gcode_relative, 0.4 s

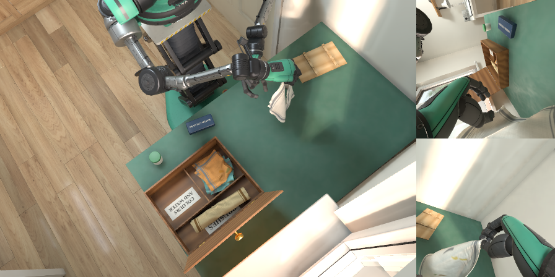R 575 108 1158, 16 28 -95, 42 85 32, 0, tips 15 46 122, 24 56 124, 6 52 123, -10 43 56, -22 41 51. L 494 55 1001, 90 -5 -43, 5 100 1, 30, tips 15 -24 125, 23 -69 126, 6 -69 126, -10 -40 66, -21 -39 59. Base. Camera 960 -348 2203, -34 11 -93, 58 81 -12

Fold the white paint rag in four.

T2 G91 G1 X30.4 Y0.3 Z-11.7 A0.0 B0.0 C0.0 S28.2
T2 M100 (index) 0.0 0.9 0.0
T2 M100 (middle) 0.0 0.9 0.0
